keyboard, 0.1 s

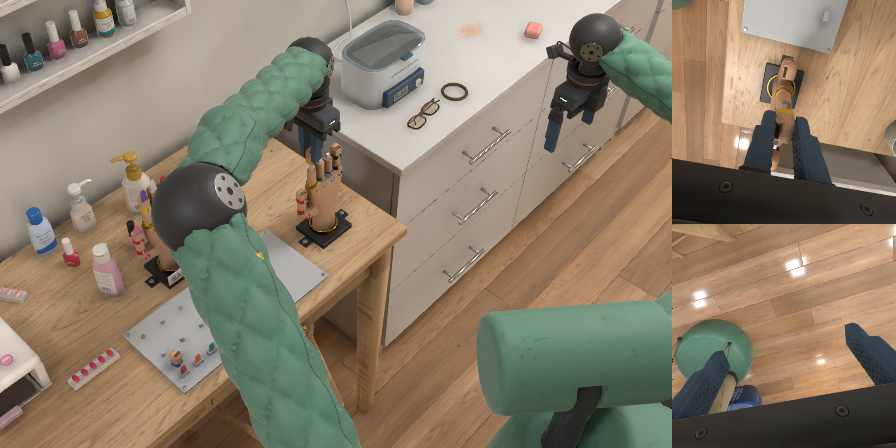R 457 1046 1207, 0 100 0, 73 0 68, 110. L -38 1078 1176, 1 100 0, -72 1 69, 17. Base. Camera 1313, 1 74 68, 100 -1 0

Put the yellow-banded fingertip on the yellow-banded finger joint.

L> f3 x17
